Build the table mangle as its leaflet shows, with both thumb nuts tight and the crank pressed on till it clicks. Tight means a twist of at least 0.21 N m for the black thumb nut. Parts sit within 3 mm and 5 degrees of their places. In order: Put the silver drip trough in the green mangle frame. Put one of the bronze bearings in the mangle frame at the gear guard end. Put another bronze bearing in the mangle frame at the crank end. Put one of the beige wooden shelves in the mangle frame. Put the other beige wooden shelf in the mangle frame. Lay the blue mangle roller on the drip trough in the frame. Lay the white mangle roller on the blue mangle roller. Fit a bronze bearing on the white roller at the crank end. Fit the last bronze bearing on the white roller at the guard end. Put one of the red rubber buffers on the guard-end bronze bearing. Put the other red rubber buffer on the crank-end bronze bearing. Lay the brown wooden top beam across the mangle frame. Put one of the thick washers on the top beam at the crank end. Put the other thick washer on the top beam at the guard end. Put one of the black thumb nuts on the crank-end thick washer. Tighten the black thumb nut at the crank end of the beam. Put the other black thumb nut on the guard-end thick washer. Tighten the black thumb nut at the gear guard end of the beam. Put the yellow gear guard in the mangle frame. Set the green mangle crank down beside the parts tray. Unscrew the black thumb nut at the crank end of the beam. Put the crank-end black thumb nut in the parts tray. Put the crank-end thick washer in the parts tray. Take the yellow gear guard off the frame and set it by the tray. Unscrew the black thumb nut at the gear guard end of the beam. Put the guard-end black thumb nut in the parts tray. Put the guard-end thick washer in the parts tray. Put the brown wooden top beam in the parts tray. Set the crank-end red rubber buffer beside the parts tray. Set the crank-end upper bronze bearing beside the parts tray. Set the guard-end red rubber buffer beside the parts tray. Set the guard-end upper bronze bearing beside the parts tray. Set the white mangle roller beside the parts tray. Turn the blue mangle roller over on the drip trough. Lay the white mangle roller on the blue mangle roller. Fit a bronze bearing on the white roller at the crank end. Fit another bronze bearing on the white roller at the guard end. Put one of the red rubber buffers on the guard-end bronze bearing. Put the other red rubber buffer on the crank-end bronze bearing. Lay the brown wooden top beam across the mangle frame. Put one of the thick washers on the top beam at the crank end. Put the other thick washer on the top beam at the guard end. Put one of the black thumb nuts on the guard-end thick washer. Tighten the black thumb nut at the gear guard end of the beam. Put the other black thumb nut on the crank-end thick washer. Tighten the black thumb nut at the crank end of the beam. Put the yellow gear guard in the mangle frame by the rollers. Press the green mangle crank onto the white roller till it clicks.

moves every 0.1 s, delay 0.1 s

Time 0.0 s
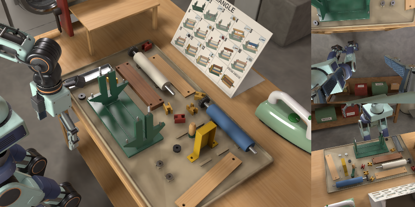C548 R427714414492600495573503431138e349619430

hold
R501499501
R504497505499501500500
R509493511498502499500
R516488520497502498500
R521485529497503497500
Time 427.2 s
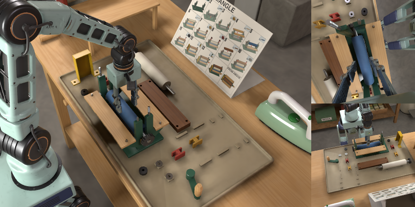C548 R471742466499600500418499443049e421619418

hold
hold
R500500501
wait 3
R500501500
R500503500
R500505500
R500506500
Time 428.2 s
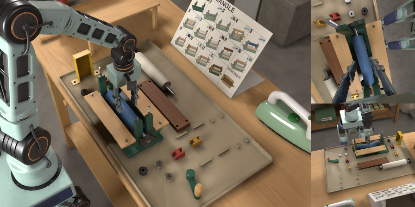C548 R471743466499600500418499443049e422619419

R500506500
R500506500
R500505500
R500505500
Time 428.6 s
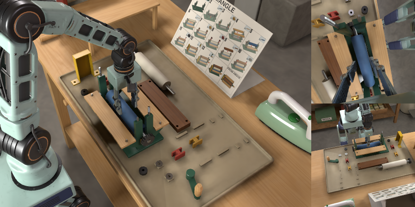C548 R471746466498600499418498443049e423619420

R500505500
R500506500501500499500
R500506500
R500505500
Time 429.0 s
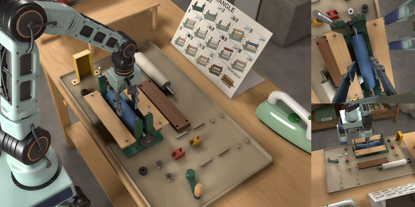C548 R471748466499600500418500443049e423620421

R500505500
R500505500
R500506500
R500505500
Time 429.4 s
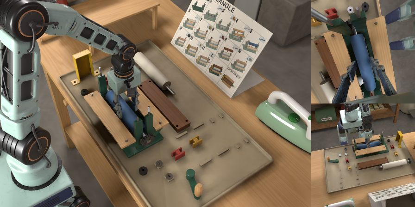C548 R471750466499600500418500443049e424620422

R500504500
R500503500
R500503500
R500504501
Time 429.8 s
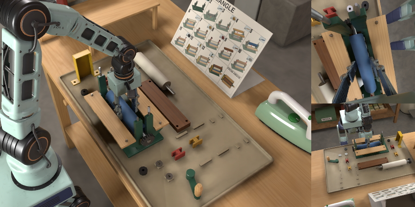C548 R471752466499600500418500443049e425621423

R500503501
R500503500
R500503500
R500504500
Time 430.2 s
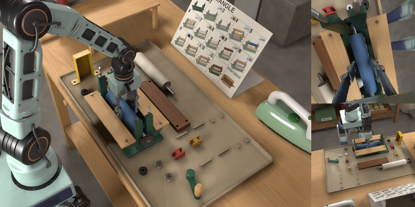C548 R471753466500600501418500443049e425621424

hold
hold
hold
R500502500500500500460
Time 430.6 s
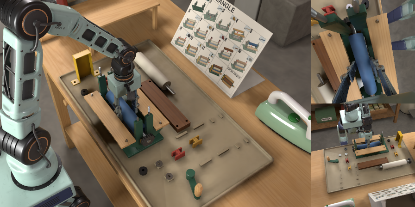C548 R471753466500600501418500443049e425621424

R500502500499500500490
R500502500499500501490
R500502500500500501490
R500502500500500500500
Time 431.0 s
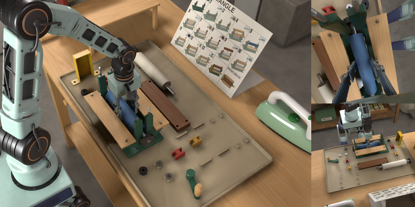C548 R471753466500600500418500443047e425621424

hold
hold
R500499500
R500496500
R501492500
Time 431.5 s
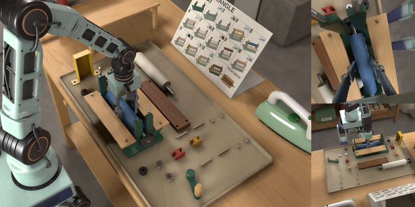C548 R471753466500600500418500443047e425621424

R501488500
R501487500
R500490500
R500490500
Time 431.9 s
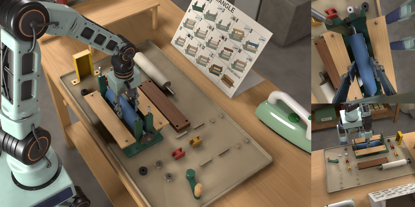C548 R471749466500600500418500443047e424620422

hold
R500495500
hold
hold
hold
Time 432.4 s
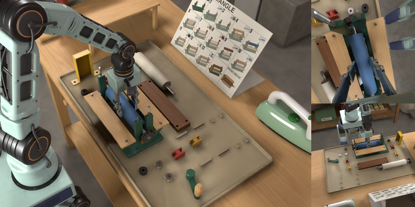C548 R471748466500600500418500443047e423620421

R500493500
R500486500
R500478500
R500472500
R500470500
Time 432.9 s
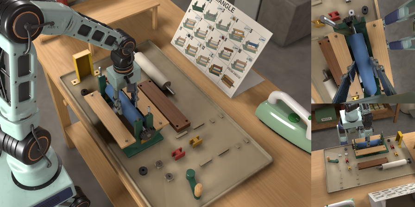C548 R471741466500600500418500443047e420618417

R500469500
R500469500
R499466500
R500460500
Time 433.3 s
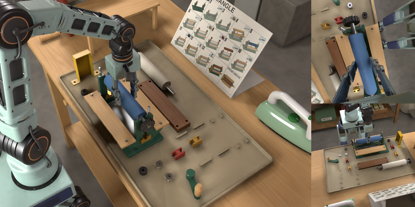C548 R472729466500600500418500443047e416617410

R500454500
R499461500500495501500
R499473500500489501500
R500485501501485500500
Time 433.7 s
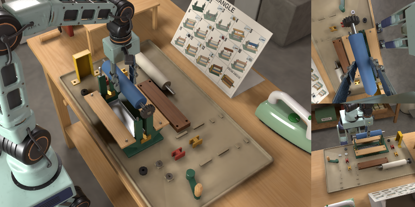C548 R471713466499600500421499439047e413616405

R500493500501483499500
R500496500500482500500
R500495500500482500500
R500495500500482500500
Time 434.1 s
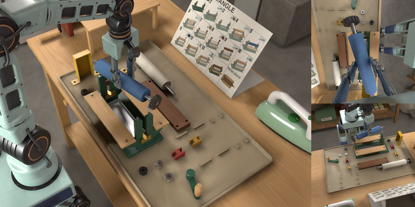C548 R472710467499600500442500418047e413616405

R499495499500481500500
R499495500500482500500
R500495501500482500500
R500495500500482500500
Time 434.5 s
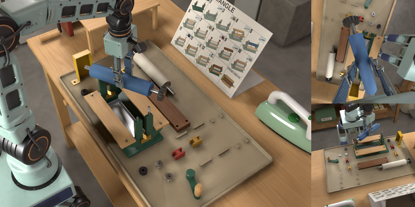C548 R471709466499600500464500407047e413616405

R499495500500482500500
R499495500501482500500
R499495501500482500500
R499495500500482500500
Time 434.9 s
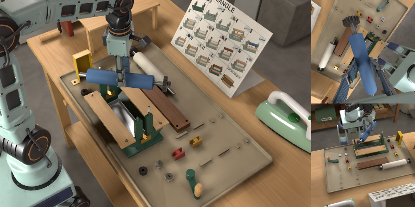C548 R471708467499600500495500400047e413616404

R499495501500482500500
R499495501500482500500
R499496501500481500500
R499496501500481500500
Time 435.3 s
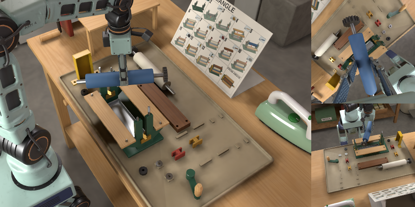C548 R471707467499600500520500402047e413616404

R499496501500482500500
R499496502500482500500
R498497502500482500500
R498498502500482500500
